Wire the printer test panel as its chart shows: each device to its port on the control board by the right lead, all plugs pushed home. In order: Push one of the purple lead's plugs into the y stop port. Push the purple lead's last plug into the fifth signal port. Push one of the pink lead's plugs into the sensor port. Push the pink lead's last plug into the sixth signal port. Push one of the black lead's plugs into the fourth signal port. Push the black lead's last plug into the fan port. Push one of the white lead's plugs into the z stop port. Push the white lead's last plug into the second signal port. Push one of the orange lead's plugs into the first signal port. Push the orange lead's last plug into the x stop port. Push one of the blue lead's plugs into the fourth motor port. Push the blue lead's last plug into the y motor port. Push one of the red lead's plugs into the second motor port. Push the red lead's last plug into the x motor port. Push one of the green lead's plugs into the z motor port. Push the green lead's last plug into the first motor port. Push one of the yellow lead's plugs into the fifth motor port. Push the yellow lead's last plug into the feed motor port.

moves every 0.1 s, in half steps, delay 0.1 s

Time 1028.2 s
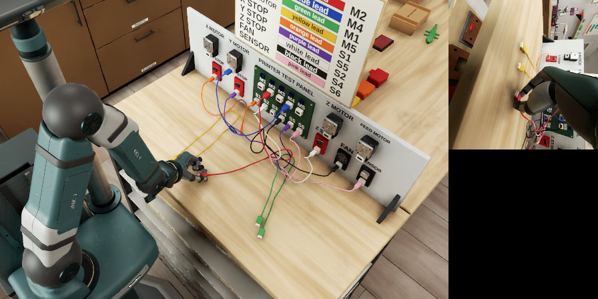C551 R481748425569573507491499600005t515533625i515561627m506544574e434624371

Rt501510497i502489496m500500497
Rt501511496i502487495
Rt501511497i502487496m500500497
Rm500500497
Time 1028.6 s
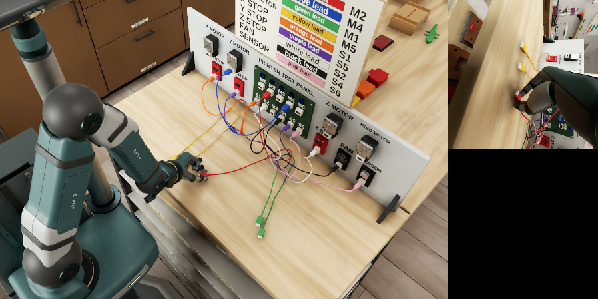C551 R481748425569573507491500600003t515534624i515561626m506544572e434624371

Rt501509497i502489496m500500497
R502504502498506511500t501507498i502490497m500500497
R503506505498512521500t500506498i501492497m500500497
R504506507498518529500t501506499i501494499m500500497
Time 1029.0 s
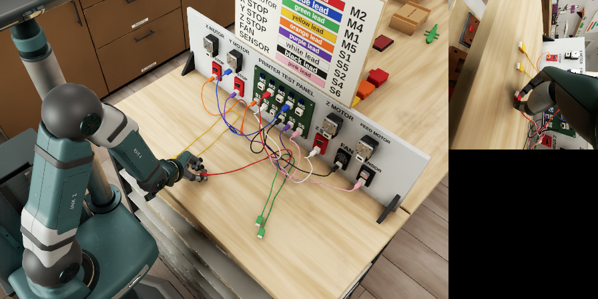C551 R481748425565576505494499600004t515533624i516560625m506544568e433624370

R506506509499524535500t501506499i501496499m500500497
R506506511502528536500
R506506511504532536500t502507498i500499500
R508508510505532534500t504508498m500500501
